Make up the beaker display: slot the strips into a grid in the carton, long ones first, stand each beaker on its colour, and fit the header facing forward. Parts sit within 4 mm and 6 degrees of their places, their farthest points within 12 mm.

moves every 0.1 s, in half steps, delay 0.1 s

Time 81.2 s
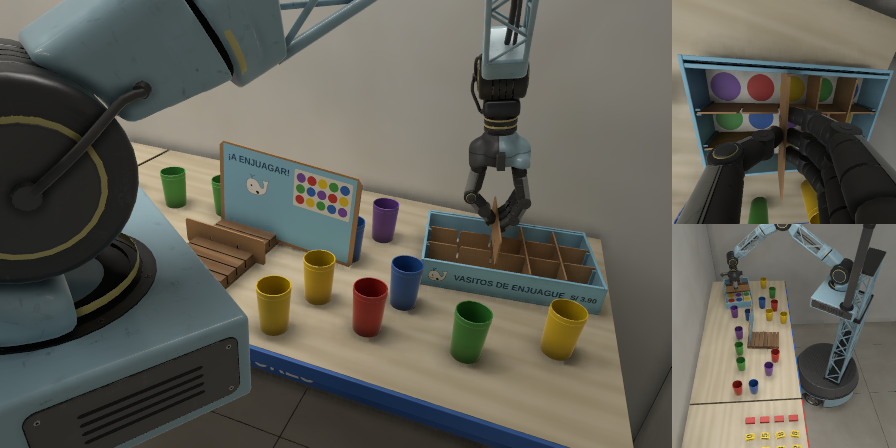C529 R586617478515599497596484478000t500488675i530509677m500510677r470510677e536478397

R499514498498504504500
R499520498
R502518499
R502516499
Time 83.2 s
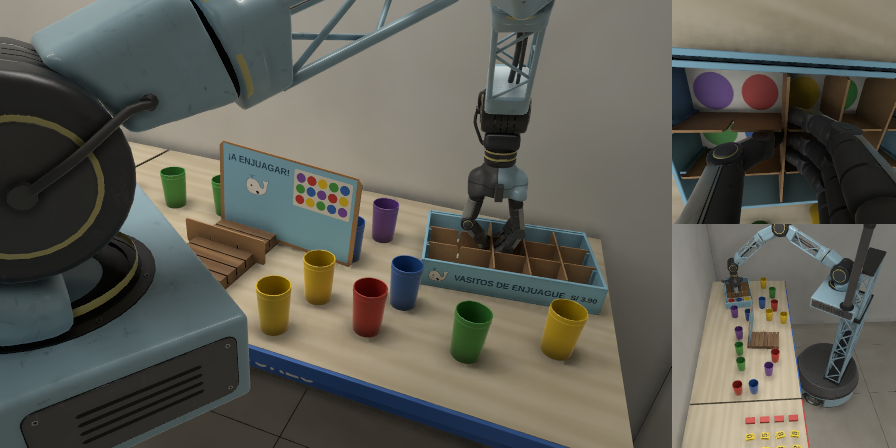C529 R586633477510599497597490478000t500488675i530509677m500510677r470510677e541491399

R499508498t500505498i500497499m500498499r500497499
R499506498t500499500i500499500m500499500r500499500
Ri500501500m500501500r500501500
Rt500499500
R500504500i500501500m500501500r500501500
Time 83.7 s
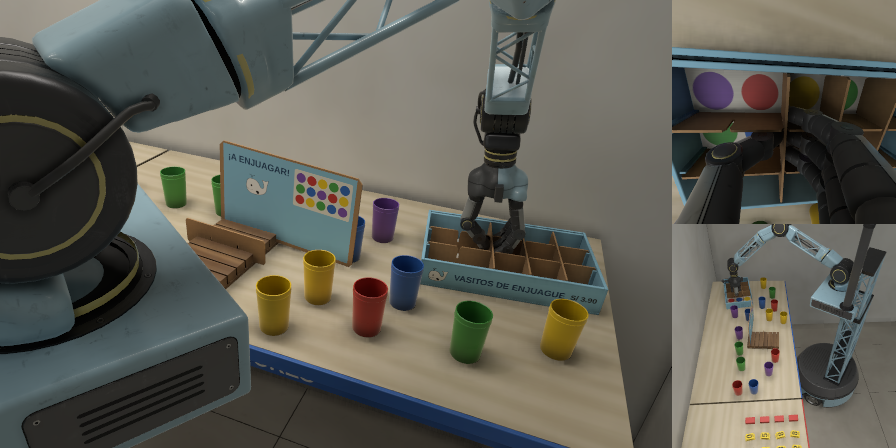C529 R586633477510599497597490478001t500487675i530511678m500511677r470511678e542491399

Rt500499500i500501500m500501500r500501500
Rt500495500i500505500m500505500r500505500
Rt500493500i500506500m500506500r500506500
hold
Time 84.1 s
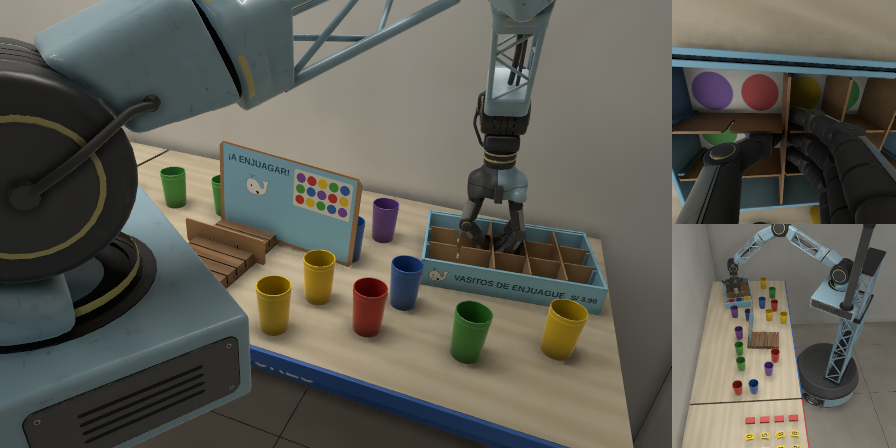C529 R586634477510599497597490478006t500484675i530514677m500514677r470514678e542491399

hold
R500490500
R500474500r500501500
R496452498501498502500
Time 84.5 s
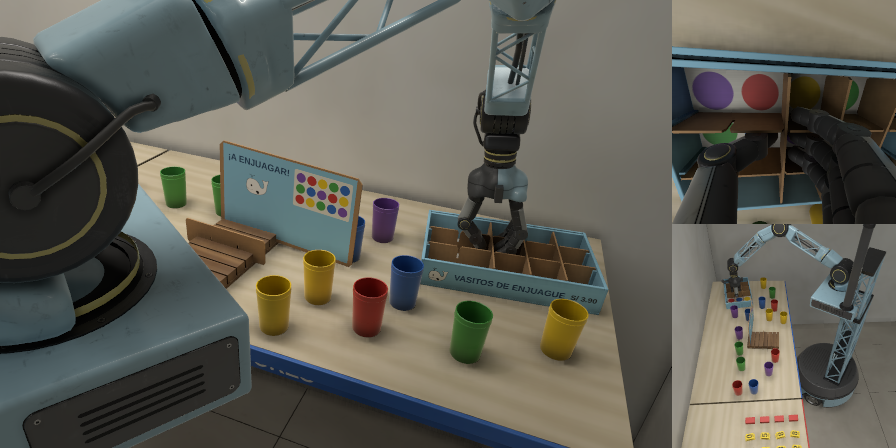C529 R586632477510599497597490478014t500480675i530517678m500517677r470518678e541490398

R489434493501492502500
R469432484500484500500e483434473
R439440470500476500500e473420470
R413458460500470500500e469418468
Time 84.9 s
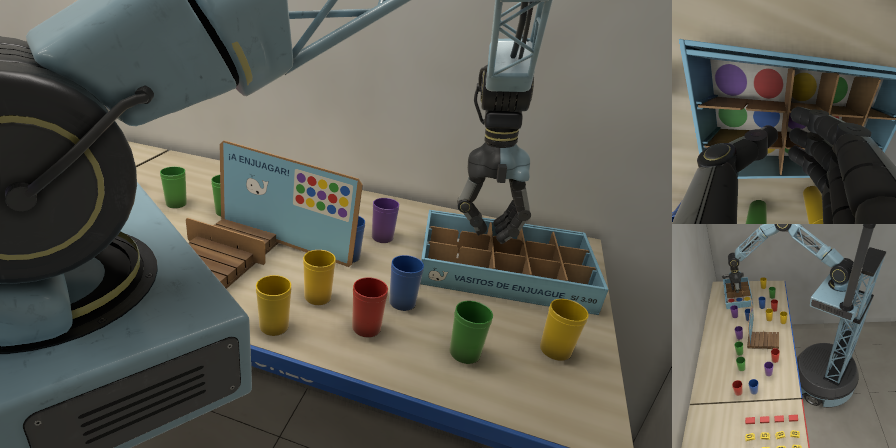C529 R582621475510599498598490485015t500480675i530517678m500518677r470518678e540482394

R404472452500470500500e469424468
R399486449498472501500e469434474
R397492450498474501500e468442480
R395496451498474501500e466446484
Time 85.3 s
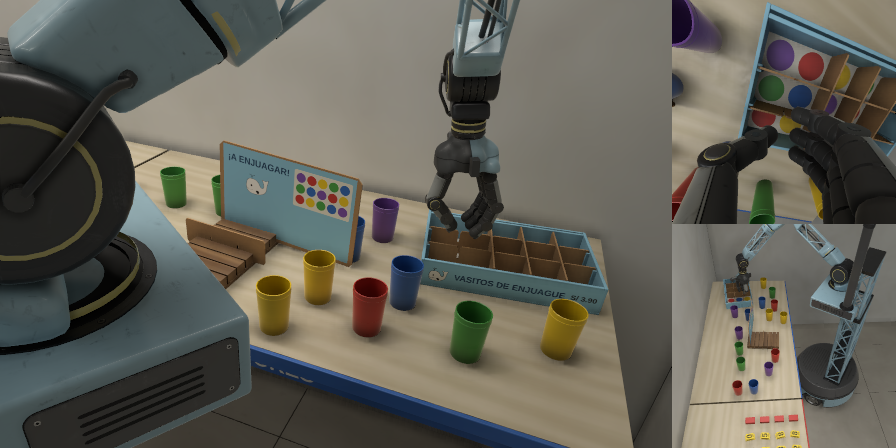C529 R563616466511599500599489505015t500479675i530517678m500518677r470518678e533466388

R397496450498476501500e463450486
R395496451498476501500e461452490
R397496453498474501500e460454492
R395496454500474503500e458456496
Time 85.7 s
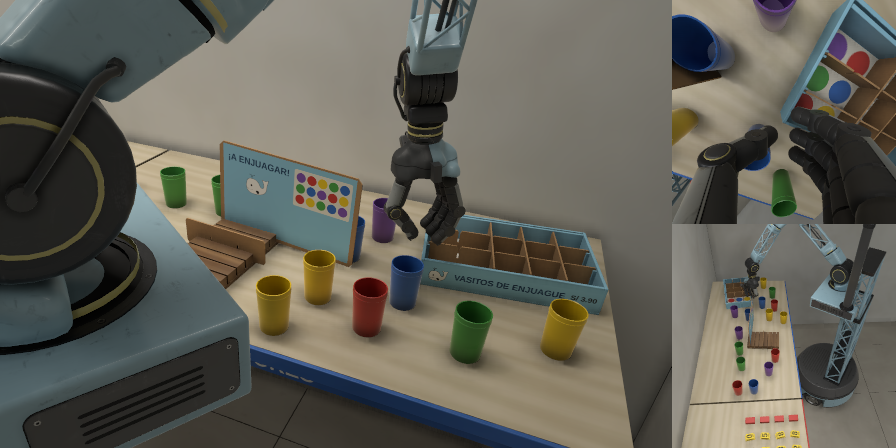C529 R539614455511599502596489525015t500479675i530517678m500518677r470518678e523453386

R397498453500474503500
R394496455498474501500
R392496459498474501500
R391496471498474501500e443468516
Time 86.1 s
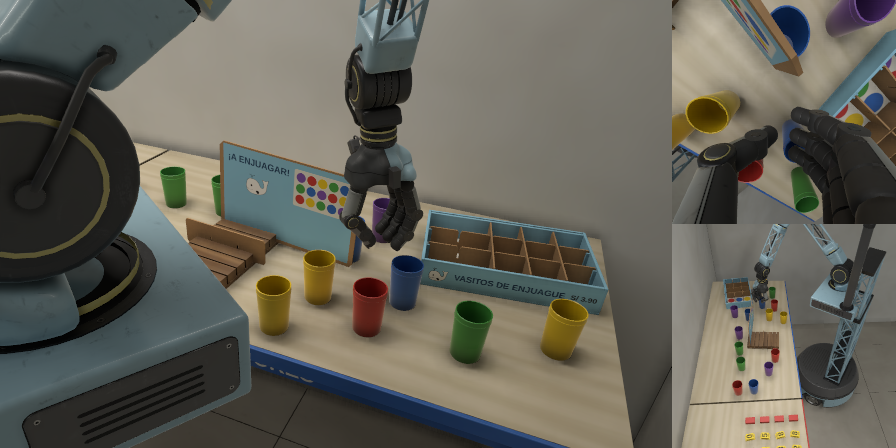C529 R518614446510599504590489542015t500479675i530517678m500518677r470518678e513444386

R391498483500474500500
R388498501500472500500
R386500516498472501500
R392502529498472501500
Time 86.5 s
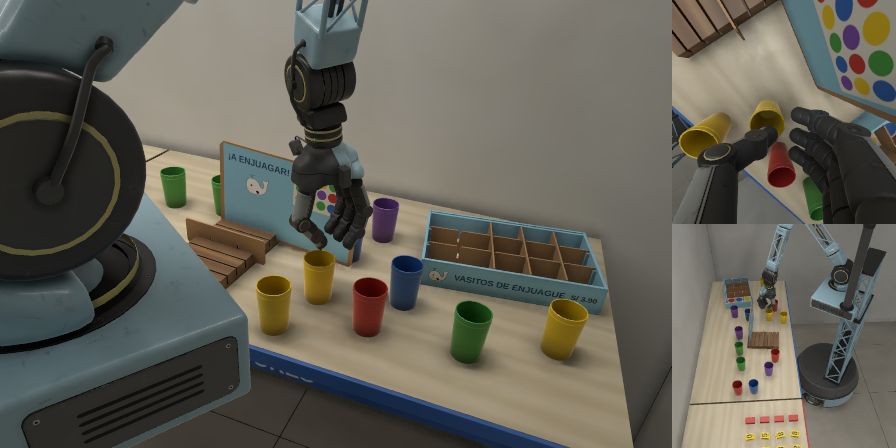C529 R499613445510599506582489557015t500479675i530517678m500518677r470518678e503441391

R395504539498472501500e460508543
R396504549501472502500
R399504557501474502500
R404504560501474502500
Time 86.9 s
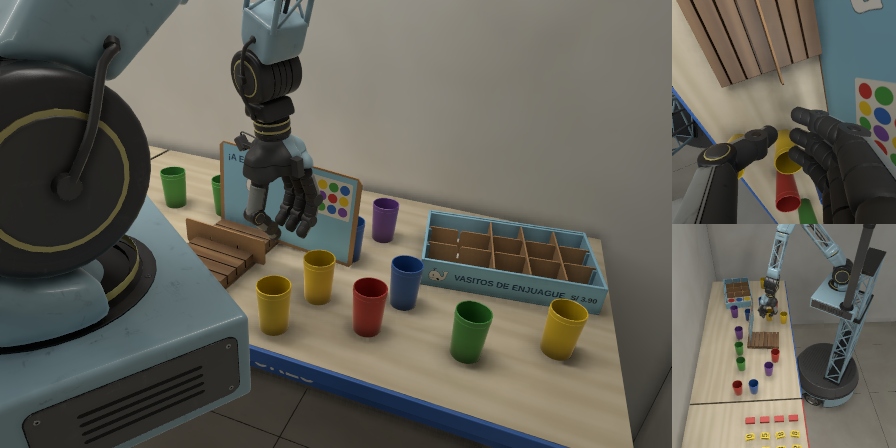C529 R475614454508599508568489573015t500479675i530517678m500518677r470518678e493443401

R406506562500474500500e475526549
R406508562500474500500e471530552
R404510563501474502500e471532552
R413514558501474502500e475536549
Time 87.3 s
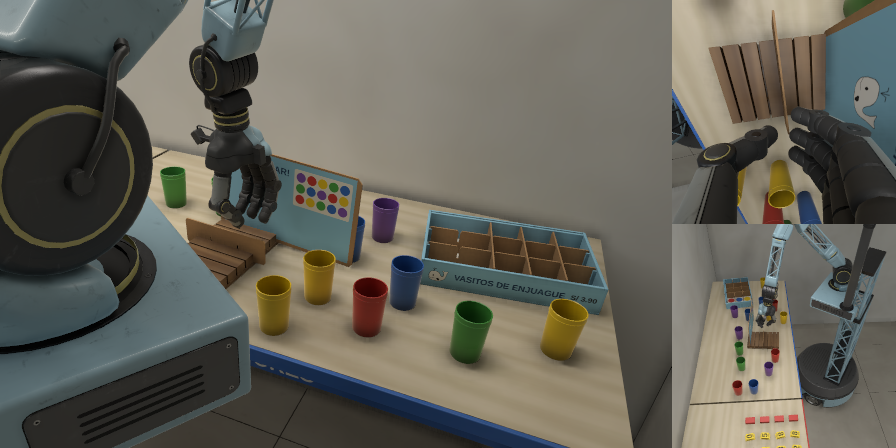C529 R458615465507599508555489583015t500479675i530517678m500518677r470518678e489447409

R425518551501476502500e477538547
R447524536500482500500
R471530518501490502500
R493526504
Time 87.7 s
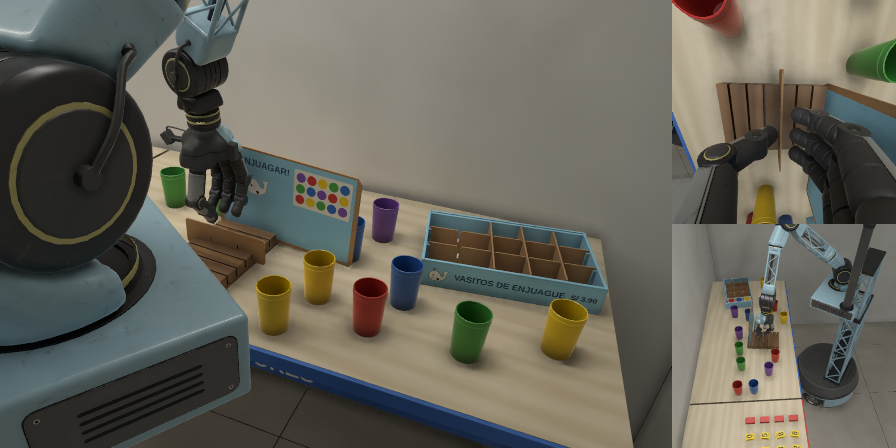C529 R445620474505599509543490590015t500479675i530517678m500518677r470518678e484454418

R502512499503498500500
hold
R500498500
hold
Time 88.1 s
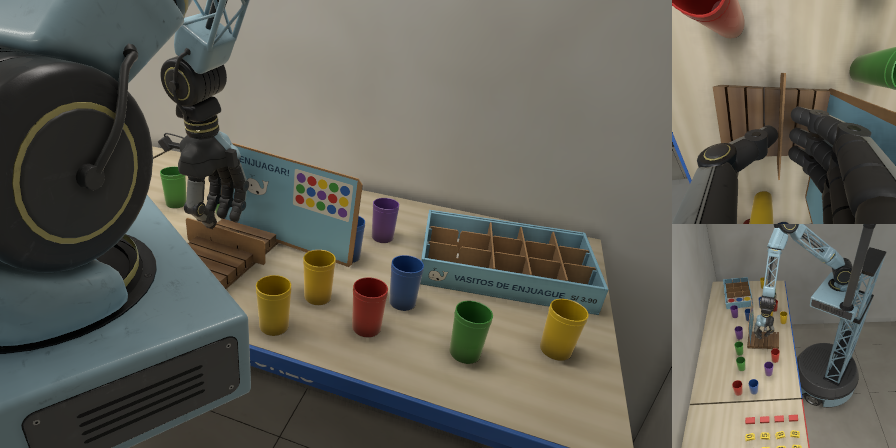C529 R444622475505599510541489590015t500479675i530517678m500518677r470518678e483456421

hold
R500502500
R499512498499500498500
R499524498
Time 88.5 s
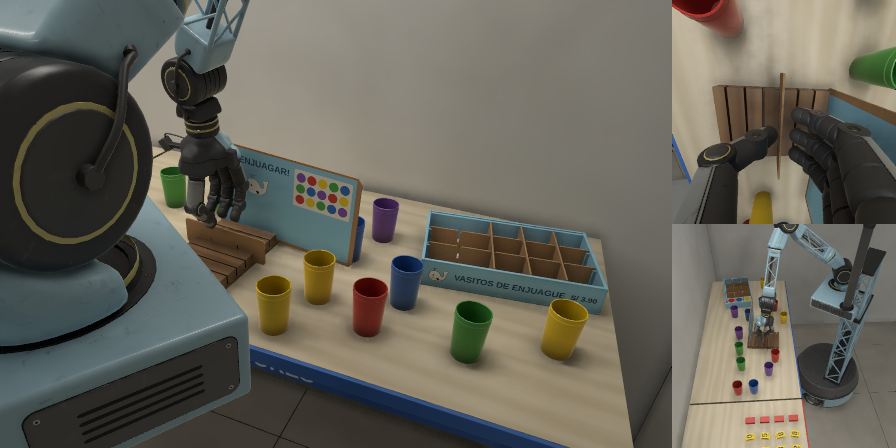C529 R444622475505599510541489590015t500479675i530517678m500518677r470518678e483456421

R496532498
R499532498
R502528499500502500500
R502524499
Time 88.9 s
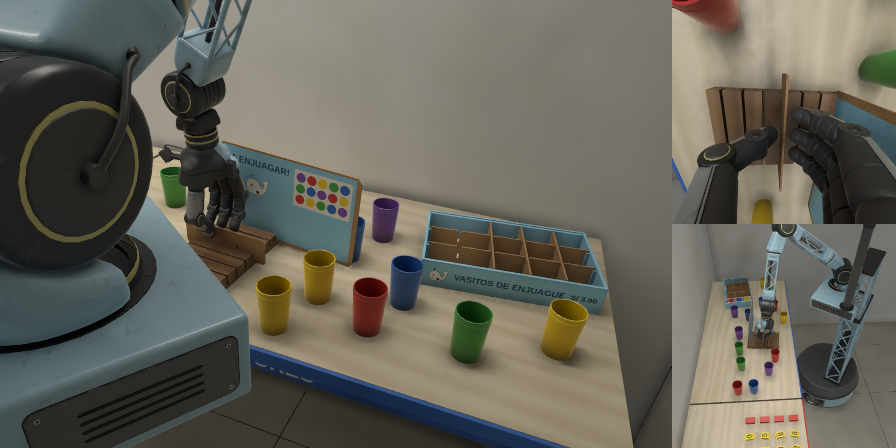C529 R444628474506599509542489590015t500479675i530517678m500518677r470518678e482460424

R499516498
hold
hold
Rt500501500i500499500r500499500
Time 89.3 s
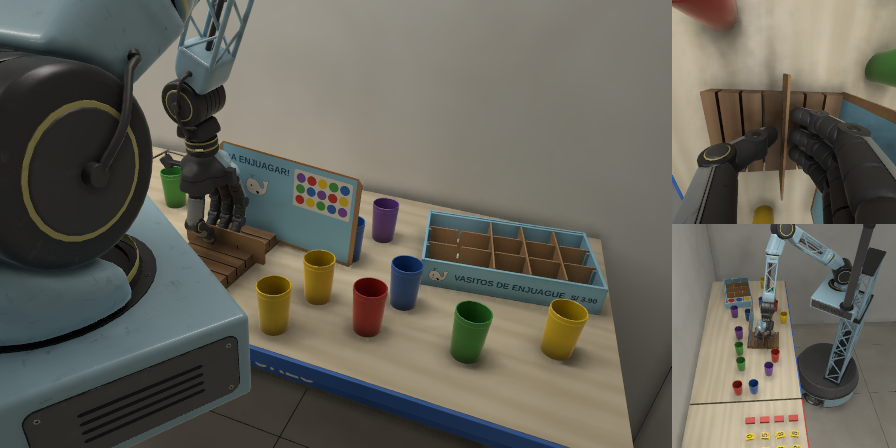C529 R444631474506599509542489590015t500479675i530517678m500518677r470518678e481462427

Rt500504500i500496500m500496500r500495500
hold
Rt500504500i500496500r500495500
Rt500504500i500496500m500496500r500495500
Rt500504500i500496500r500495500
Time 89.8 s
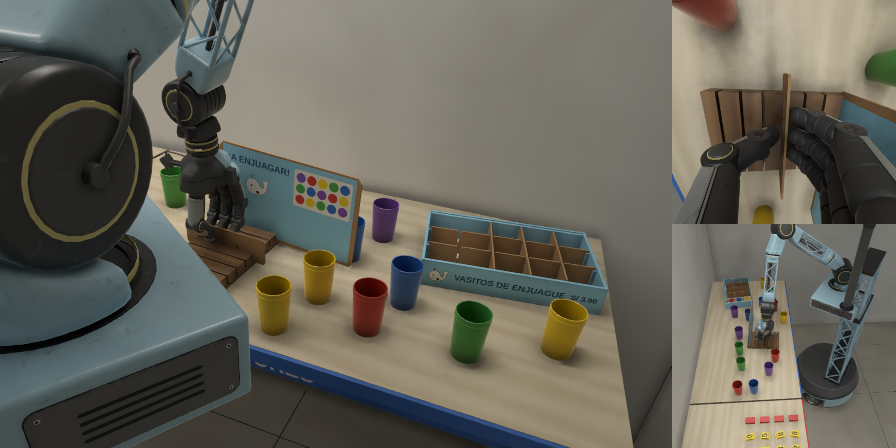C529 R444631474506599509542489590007t500483675i530513678m500514677r470513678e481462426

Rt500504500i500496500m500496500r500495500
Rt500504501i500496501m500496501r500500499
Rt500499500i500501500m500496500r500501499
Rt500501499i500499499m500500499r500497499
